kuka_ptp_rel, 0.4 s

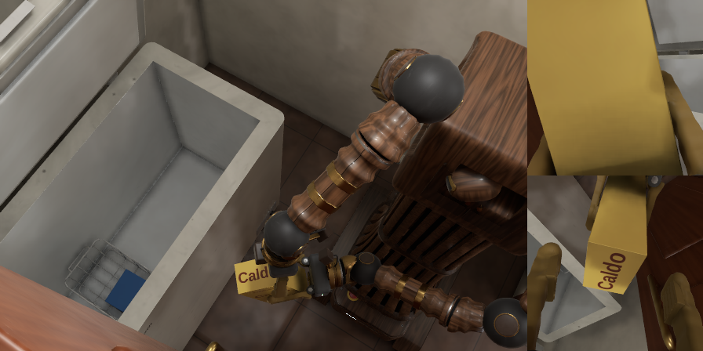R joints 152 -11 -14 106 19 -46 30, 463 -273 1176, 4 -5 -100, 76 65 0, 91. L joints 61 -9 72 73 -49 45 119, 468 -277 1026, 64 -77 3, -77 -64 0, 63. Torso joints 524. Camera 665 -163 2186, -32 -21 -93, -53 85 -1

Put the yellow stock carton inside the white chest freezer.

R: PTP_REL {A1 -3.24, A2 0.61, A3 0.77, A4 0.96, A5 0.66, A6 4.38, A7 -0.24}
R: GRIP(80.2)
L: PTP_REL {A1 0.01, A2 0.03, A3 0.00, A4 0.11, A5 0.03, A6 0.06, A7 -0.07}
L: GRIP(58.5)
